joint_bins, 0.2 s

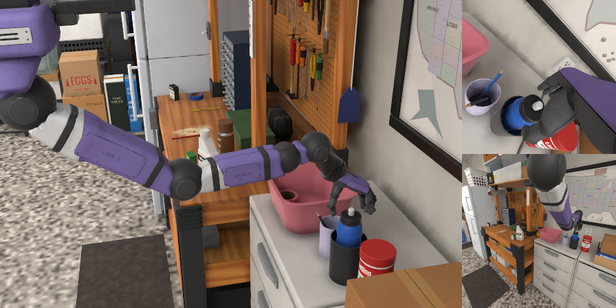R joints -4 47 56 1 -66 -1, 736 58 1121, 0 0 -100, 100 5 0, 75, tips 15 3 122, 21 92 122, 4 92 123, -12 93 120, -28 92 103. Torso joints 476. Base. Camera 218 -1005 1857, 17 88 -44, 98 -20 -3

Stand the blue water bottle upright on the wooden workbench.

128 126 121 128 136 128 188 128 130 128 128 129 128 128 125 128 128 128 128 128 128 128 128 128 128 128
